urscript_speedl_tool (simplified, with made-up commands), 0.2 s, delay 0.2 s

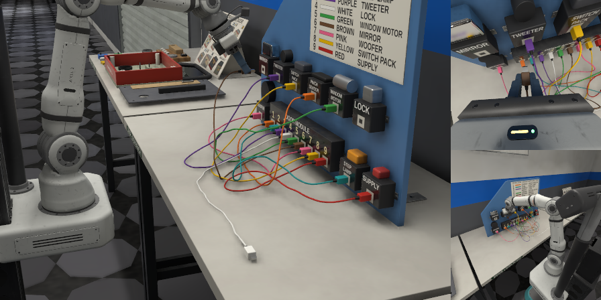R 56 359 1699, 51 85 6, 13 0 -99, 17. Base. Camera 604, 0 34 94, 100 1 0

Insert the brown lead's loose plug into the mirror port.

speedl(in_tool([0.035, -0.167, 0.078, 0.16, -0.04, -0.26]), a=5)
rq_move(255)
set_base([0.000, 0.000, 0.00])
